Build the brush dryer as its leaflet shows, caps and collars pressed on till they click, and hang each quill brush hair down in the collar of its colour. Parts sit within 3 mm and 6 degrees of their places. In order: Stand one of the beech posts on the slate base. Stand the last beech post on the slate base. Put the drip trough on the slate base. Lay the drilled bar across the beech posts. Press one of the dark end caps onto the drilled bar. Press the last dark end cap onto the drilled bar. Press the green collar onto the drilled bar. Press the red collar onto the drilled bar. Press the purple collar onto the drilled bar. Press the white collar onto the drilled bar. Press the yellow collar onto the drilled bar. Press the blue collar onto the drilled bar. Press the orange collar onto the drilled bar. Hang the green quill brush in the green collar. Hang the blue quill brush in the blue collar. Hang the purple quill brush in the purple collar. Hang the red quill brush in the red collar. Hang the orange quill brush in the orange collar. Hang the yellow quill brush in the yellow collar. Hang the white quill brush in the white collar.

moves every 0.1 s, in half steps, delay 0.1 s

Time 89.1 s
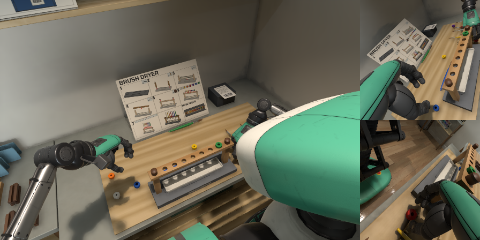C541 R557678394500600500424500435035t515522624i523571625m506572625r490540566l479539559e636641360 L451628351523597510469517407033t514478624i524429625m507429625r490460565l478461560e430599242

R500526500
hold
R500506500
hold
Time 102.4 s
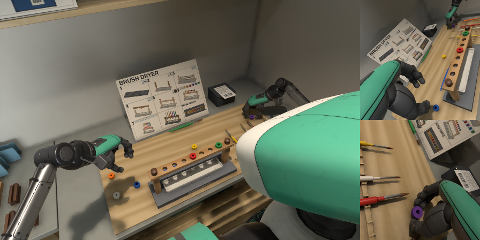C541 R585684460501600500405501532028t515526625i524568625m507569625r490540566l478539559e622632374 L451628351523597510469517407033t514478624i524429625m507429625r490460565l478461560e430599242

Rt500505500i500495500m500495500
Rt500505500i500495500m500495500
Rt500501500m500494500
Rt500505498i499498499m500498499
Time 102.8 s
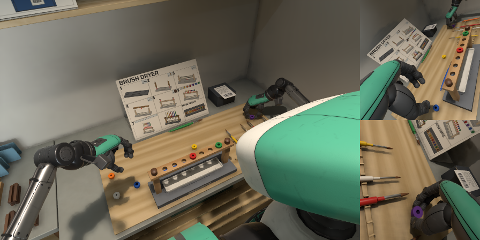C541 R585683460501600500405501532019t515529625i524564626m507564626r490540566l478539559e622632374 L451628351523597510469517407033t514478624i524429625m507429625r490460565l478461560e430599242

Rt501511497i499496499m499497498r500500498l500500498
Rt501517495i499494498m499495497r500500497l501500497
R500496500i499493498
R501476498499502502500i499492497m500493497r500500497l501501497
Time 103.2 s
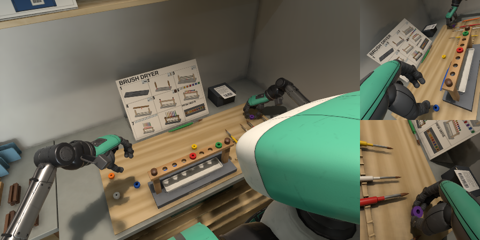C541 R585684460501600500405501532017t515532624i524564626m506563625r490540564l479539557e622632374 L451628351523597510469517407033t514478624i524429625m507429625r490460565l478461560e430599242

R499450497r500500497
R487424485495504502500l500500498
R473408469493508501500i498492498r500500497l500500498e535486492
R455412450492510503500
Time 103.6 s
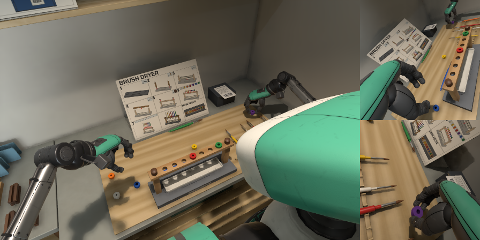C541 R583672458499600498406500535017t515531624i524563625m506563625r491540561l479540554e625631374 L451628351523597510469517407033t514478624i524429625m507429625r490460565l478461560e430599242

R445426435489510504500r500501497l500501498
R435440427488512506500
R431450422488512506500
R428460419488512507500r499501498l500501499
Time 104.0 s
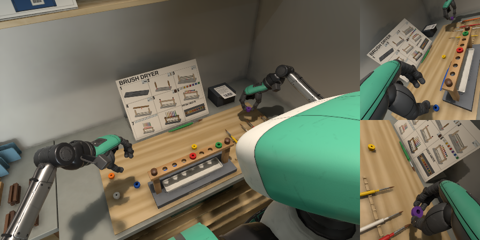C541 R572658445497600492410500543017t515531624i524563625m506563625r491541558l479541552e632631370 L451628351523597510469517407033t514478624i524429625m507429625r490460565l478461560e430600242

R426464418488512507500
R425470415488512506500
R425474415490512506500
R424478414490512506500
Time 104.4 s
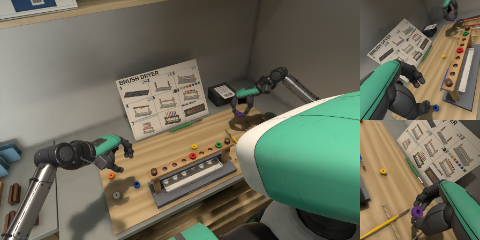C541 R556650428492599486414500550017t515531624i524563625m506563625r490542556l478542551e635633367 L451628351523597510469517407033t514478624i524429625m507429625r490460565l478461560e430600242

R424480414490510506500
R424482414493506505500
R424482414494504504500
R424482414
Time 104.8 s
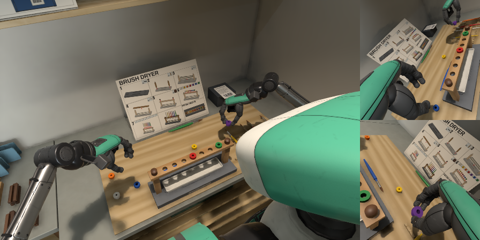C541 R541647410487597481417500556017t515531624i524563625m506563625r490542556l478542551e633635367 L451628351523597510469517407033t514478624i524429625m507429625r490460565l478461560e430600242

R424484414
R422486413
R424488414
R426494418
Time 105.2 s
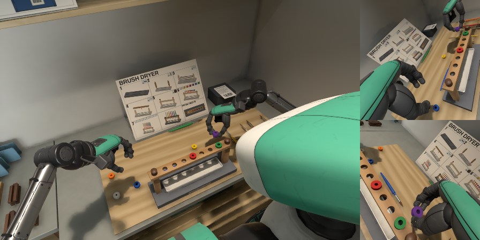C541 R525643392487597480417500556017t515531624i524563625m506563625r490542556l478542551e624638370 L451628351522597510469517407033t514478624i524429625m507429625r490460565l478461560e430600242

R433504423
R453518446
R474530472
R492524489
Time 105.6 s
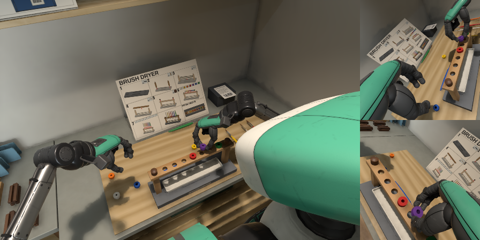C541 R513645379487597480417500556017t515531624i524563625m506563625r490542556l478542551e613642371 L451628351523597510469517407033t514478624i524429625m507429625r490460565l478461560e430600242

R499510497
hold
hold
R502504501496500505500
R504510502493502510500
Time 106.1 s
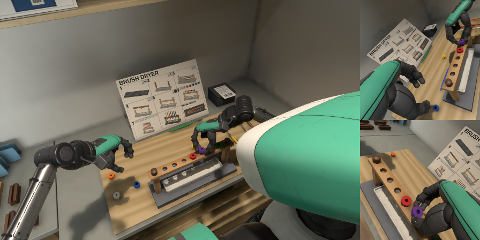C541 R512648378486597480417500556017t515531624i524563625m506563625r490542556l478542551e613643370 L451628351523597510469517407033t514478624i524429625m507429625r490460565l478461560e430600242

R505510504
R503504504498500504500
R503502504501500498500
R501502503504500495500
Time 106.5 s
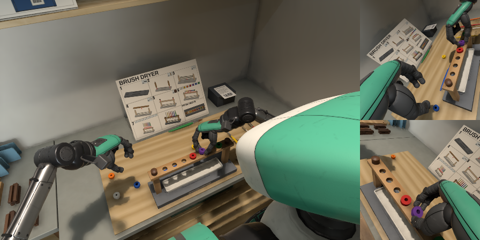C541 R513649379482596477418498557017t515531624i524563625m506563625r490542556l478542551e616645368 L452628351523597510469517407033t514478624i524429625m507429625r490460565l478461560e430600242

R498500499514500489500
R495500493523500484500
R494498490526500484500
R494500490523500484500
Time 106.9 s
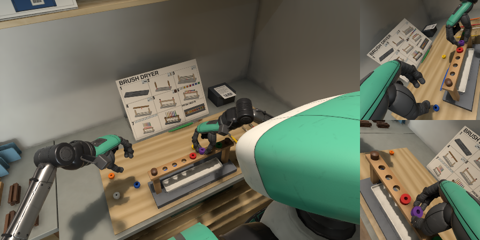C541 R513650379489598486418499557017t515531624i524563625m506563625r490542556l478542551e614643370 L451628351523597510469517407033t514478624i524429625m507429625r490460565l478461560e430600242

R496500494516500490500
hold
hold
Rt500511497i499494498m500496499r500501500
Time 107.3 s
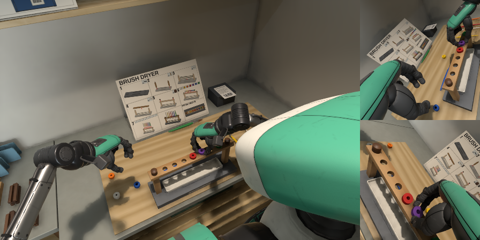C541 R512650378496600497417498556017t515531624i524563625m506563625r490542556l478542551e610641372 L451628351523597510469517407033t514478624i524429625m507429625r490460565l478461560e430600242

Rt500504499i500498499m500498499
R500498500t500499500i500501500m500501500r500499500
Rt500499500i500501500m500501500r500499500
Rt500498500i500502500m500502500
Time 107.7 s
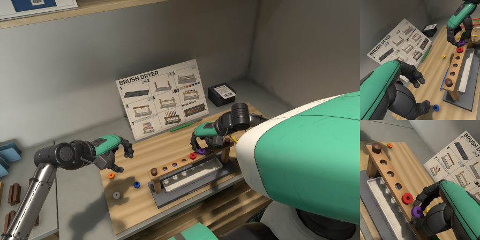C541 R512650378496600497417498556019t515530625i524564625m506564625r490542556l478542551e610641372 L451628351523597510469517407033t514478624i524429625m507429625r490460565l478461560e430600242

Rt500498500i500502500m500502500
Rt500494500i500505500m500505500r500500501l500499501
Rt500494500i500505500m500505500r500499502l500498504
Rr500499506l500499503
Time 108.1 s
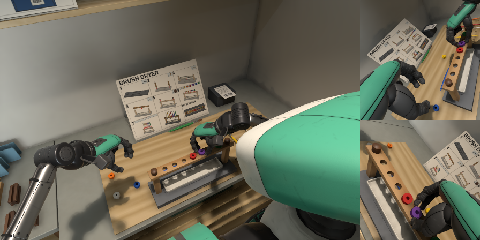C541 R512650378496600497417498556025t515527625i524567625m506567625r490541557l478541552e610641372 L451628351523597510469517407033t514478624i524429625m507429625r490460565l478461560e430600242

Rm500502500r500499504l501498503
Rr500500503l501499504
Rr500500502l501499504
Rr500500502l500501503
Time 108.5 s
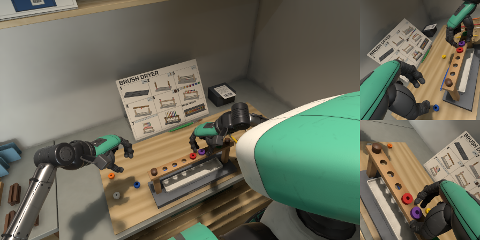C541 R512650378496600497417498556033t515523625i524571625m506571625r490540562l479539556e610641372 L451628351523597510469517407033t514478624i524429625m507429625r490460565l478461560e430600242

Rr500500502l500500502
Rr500500502
R495488502r500500502
R490478506
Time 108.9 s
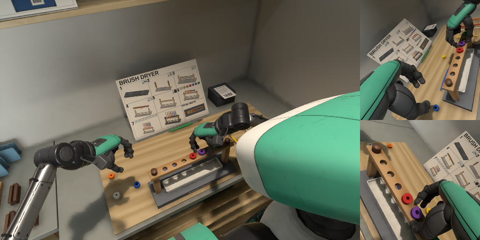C541 R512650378496600497417498556033t515523625i524571625m506571625r490540565l479539559e610641372 L451628351523597510469517407033t514478624i524429625m507429625r490460565l478461560e430600242

R478482514r500500501
R471494519
R477506516
R489514508
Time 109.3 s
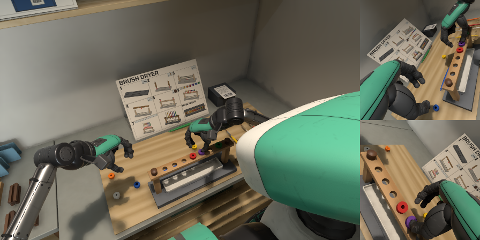C541 R507647381496600497417498556033t515523625i524571625m506571625r490540566l479539560e605640374 L451628351523597510469517407033t514478624i524429625m507429625r490460565l478461560e430600242

R499516502
R503516499
Rt501501500
hold
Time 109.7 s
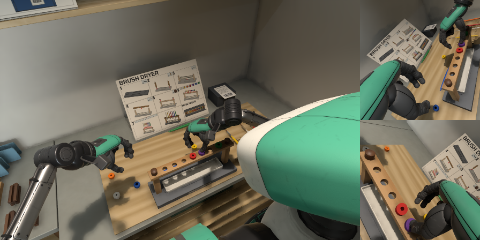C541 R507648381495600497417498556033t515523624i524571625m506571625r490540566l479539560e604640373 L452627351522597510469517407033t514478624i524429625m507429625r490460565l478461560e430600242

hold
Rt501499500
R500510500 L497504501i500499500m500499500
R502486501 L487526505499504502500
R509458504 L471552508497508505500
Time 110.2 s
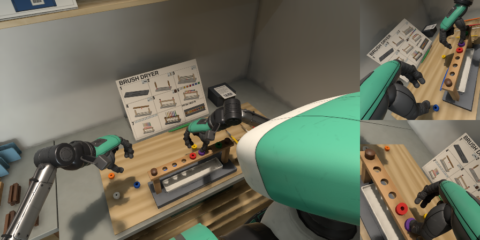C541 R507648381496600497417499556033t515523624i524571625m506571625r490540566l479539560e604640373 L452628351522597510469517407034t514478624i524429625m507429625r490460565l478461560e430600242

R535440515 L462572510496510509500
R567442526499498502500 L457580510496512513500
R592452535500494504500t499500500 L458586509496516513500
R603462541498488508500e604480483 L458586509495516515500e494510530
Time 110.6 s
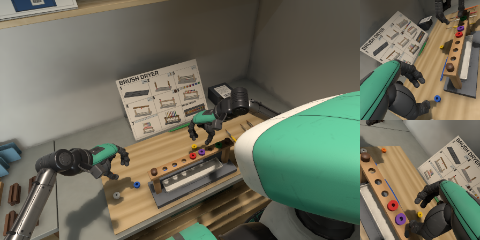C541 R514639384495600497417498556033t516523624i524571625m506571625r490540566l479539560e608637375 L444641352518598506462513409034t514478624i524428625m507428625r490460565l478461560e429602245

R606472542498482513500 L459588511495516515500
R606474542497478516500 L459586511497516516500
R606478542496478518500 L463592507498514514500
R603478543495478515500 L468588507498512513500
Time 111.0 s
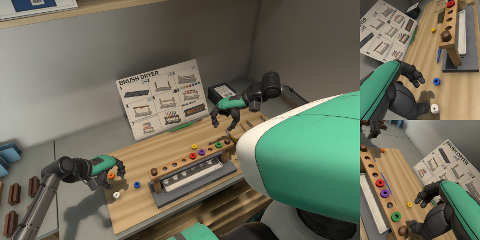C541 R535632393487599495412491546033t515523624i524571625m506571625r490540566l479539560e631633369 L435659354508600501450505414034t514478624i524428625m507428625r490460565l478461560e428605252

R591480537496482513500 L480578504497510510500
R572484530497486510500 L490560502499506506500
R542492518 L497534501
hold
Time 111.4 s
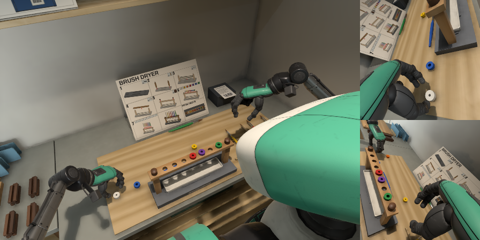C541 R553628400478597491408483535033t515523624i524571625m506571625r490540566l479539560e645631360 L430675355501600499444500417034t514478624i524428625m507428625r490460565l478461560e427609257

R501500498498500499500
hold
R500500500
hold
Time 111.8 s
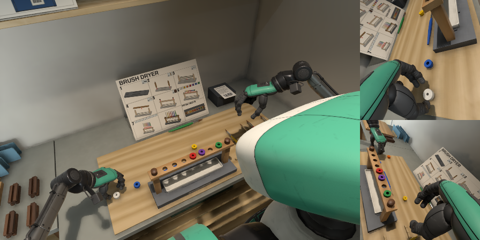C541 R555627401478597490408483534033t515523624i524571625m506571625r490540566l479539560e646631360 L430677355501600500444500417034t514478624i524428625m507428625r490460565l478461560e427610257

L500498500
hold
L500498500
L500498500
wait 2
L500514500
L499528497
L499534497499502502500
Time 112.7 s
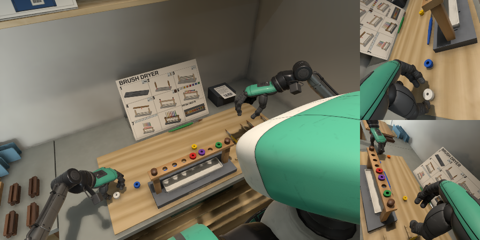C541 R555628401478597490408483534033t515523624i524571625m506571625r490540566l479539560e646631360 L430678355501600500444500417034t514478624i524428625m507428625r490460565l478461560e427610257

L501526498
L502516501
hold
hold
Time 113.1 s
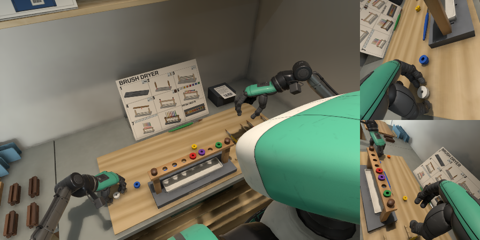C541 R555628401478597490408483534033t515523624i524571625m506571625r490540566l479539560e646631360 L430683355500600500443500418034t514478624i524428625m507428625r490460565l478461560e428611258

hold
Lt501496500i500504500m500504500
hold
Li500504500m500504500
Lt500497500i500504500m500504500
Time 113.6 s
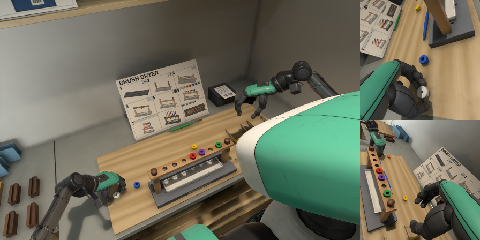C541 R555628401478597490408483534033t515523624i524571625m506571625r490540566l479539560e646631360 L430683355500600500443500418028t515475624i524431625m507432625r490460565l478461560e428611258

Lt500497500i500504500m500504500
Li500504500m500504500
Lt500497500i500504500m500505500
Lt500497500i500504500m500505500
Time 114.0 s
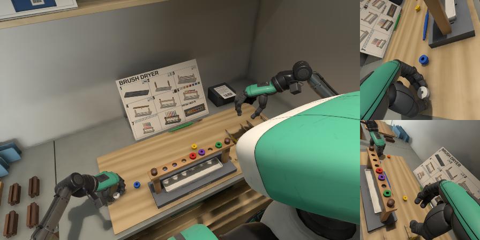C541 R555628401478597490408483534033t515523624i524571625m506571625r490540566l479539560e646631360 L430683355500600500443500418021t515472624i524436625m507436625r490460565l478461560e428611258

L500488500t500501500i500504500m500499500
L501468498502500501500t500498500i500501500m500501500
L503438499505500504500t501491498i499502499m499504498r500499499l501500498e498474481
L507410499507500508500t501488497i499503499m499506498r500500497
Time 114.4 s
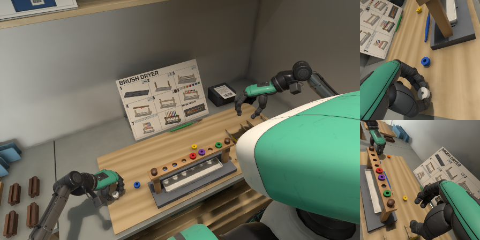C541 R555628401478597490408483534033t515523624i524571625m506571625r490540566l479539560e646631360 L430679355499600500443500418019t515472624i524438626m507437626r490460565l478461560e427611257

L520392501508500511500t501491498i499503499m500504498l501500497
L533390500509500513500i499504498m500505498r500500497
L552396503508500515500t500490497i499505498r500500497l501500497
L568408506508500515500t500488497i499506498m500506498r500500497
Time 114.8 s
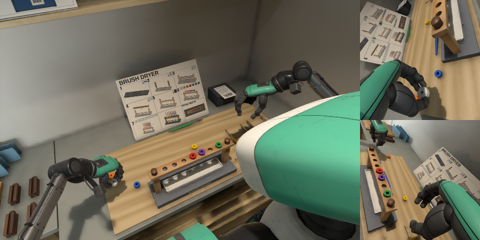C541 R555628401478597490408483534033t515523624i524571625m506571625r490540566l479539560e646631360 L435658355491599507443500418017t516471624i523438625m506438625r490460562l479461557e428605251

L587426509509500513500t500487496r500500497l500500498
L601448511510500511500r500499497l500500498
L609464513507500508500m500507497l500500498
L615478515l500499498e493494546
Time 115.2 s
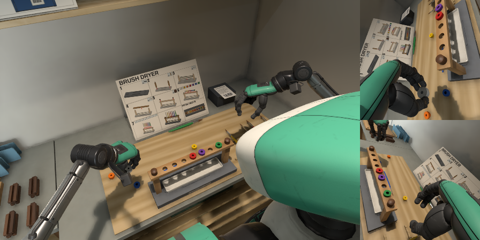C541 R555628401478597490408483534033t515523624i524571625m506571625r490540566l479539560e646631360 L453644358481597513443500418016t515470624i523438625m506438625r491460558l479461554e428602251

L613488514r499499499
L607500514
L584514510
L551532505r500499499l500499499
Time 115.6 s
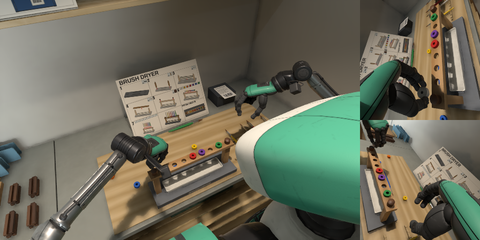C541 R555628401478597490408483534033t515523624i524571625m506571625r490540566l479539560e646631360 L475642361481597513443500418016t515470624i523438625m506438625r490459557l479460552e426602261

L521534501
L507520499
Lr500499499l500499499
hold
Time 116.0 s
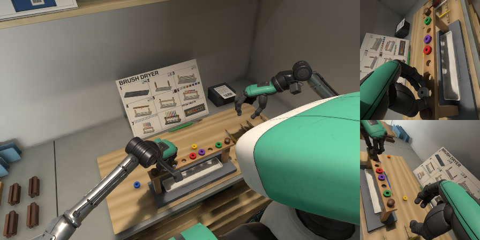C541 R555628401478597490408483534033t515523624i524571625m506571625r490540566l479539560e646631360 L480648361481597513443500418016t515470624i523438625m506438625r490458556l478459551e427604266

hold
L499500502505500503500
L499504502508500506500
L499508502
L500508500
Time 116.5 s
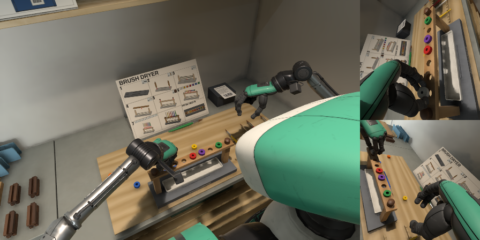C541 R555628401478597490408483534033t515523624i524571625m506571625r490540566l479539560e646631360 L480648361479596516443501418016t515470624i523438625m506438625r490457556l478458551e427604265

L503506499
L504504497
L505502498499500497500
L504500497496500494500
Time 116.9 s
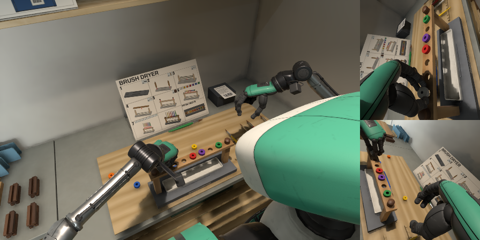C541 R555628401478597490408483534033t515523624i524571625m506571625r490540566l479539560e646631360 L480649361479596517443502418016t515470624i523438625m506438625r490457556l478458551e427604265

L497500501489500486500
L494500504484500477500
L492500507484500474500
L491500505484500477500
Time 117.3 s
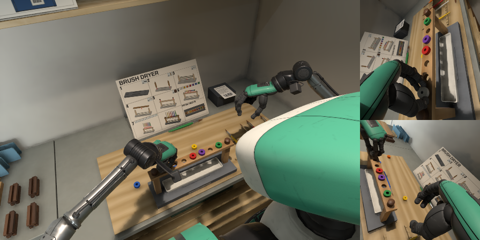C541 R555628401478597490408483534033t515523624i524571625m506571625r490540566l479539560e646631360 L480650361488599510443502418016t515470624i523438625m506438625r490457556l478458551e427605265

L494500504491500487500
hold
hold
hold
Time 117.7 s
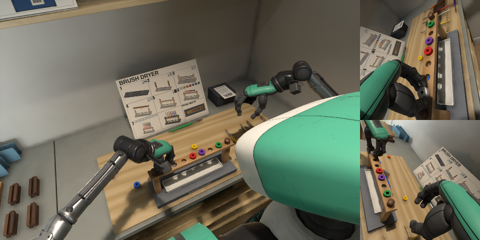C541 R555628401478597490408483534033t515523624i524571625m506571625r490540566l479539560e646631360 L479650362498600504443502418016t515470624i523438625m506438625r490457556l478458551e427605266

hold
hold
L501502498
hold
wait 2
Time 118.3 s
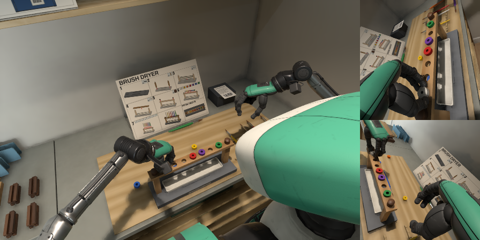C541 R555628401478597490408483534033t515523624i524571625m506571625r490540566l479539560e646631360 L480650362498600504443502418016t515470624i523438625m506438625r490457556l478458551e427605266

Lt501494499i500503500m500503499
L498498499t500501500i500501500m500501500
Li500499500m500499500
Lt500501500i500498500m500498500
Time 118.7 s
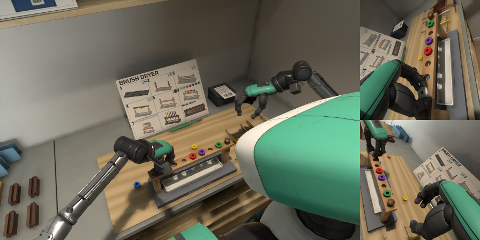C541 R555628401478597490408483534033t515523624i524571625m506571625r490540566l479539560e646631360 L479650361498600504443502418018t515471624i524438625m506437626r490457556l478458551e427605266

Lt500501500i500497500m500497500
Lt500502500i500497500m500497500
Lt500505500i500494500m500493500r500500503l500502503
Lm500495500r500501503l500501503
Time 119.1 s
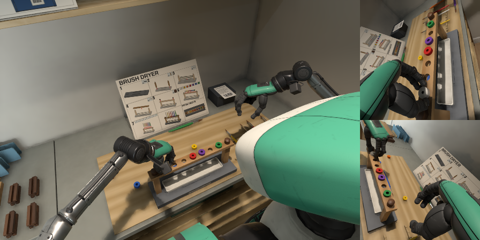C541 R555628401478597490408483534033t515523624i524571625m506571625r490540566l479539560e646631360 L479650361498600504443502418024t515473624i524434625m506434625r490457556l478458551e427605266

Lr500502507l501502506
Lr500501504l501500504
Li500499500l500500503
Lr500500502l500500502
